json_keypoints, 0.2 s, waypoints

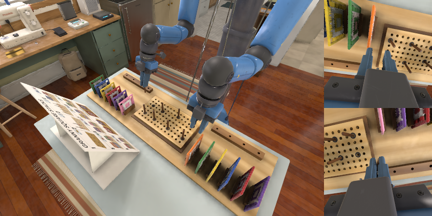R 514 -164 132, 30 -1 -96, 0 -100 0, 7. L 581 170 163, 13 0 -99, 0 -100 0, 25. Base. Camera 891 279 634, -48 -43 -77, -64 76 -2
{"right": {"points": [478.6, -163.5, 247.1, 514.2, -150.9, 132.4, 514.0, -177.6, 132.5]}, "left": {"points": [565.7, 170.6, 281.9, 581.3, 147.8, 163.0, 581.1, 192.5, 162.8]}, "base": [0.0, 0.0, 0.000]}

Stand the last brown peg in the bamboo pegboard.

{"right": {"points": [491.1, -117.5, 246.4, 526.8, -107.5, 131.8, 526.7, -127.5, 131.8]}, "left": {"points": [583.3, 222.0, 282.8, 594.3, 199.5, 163.3, 594.2, 244.2, 163.2]}}
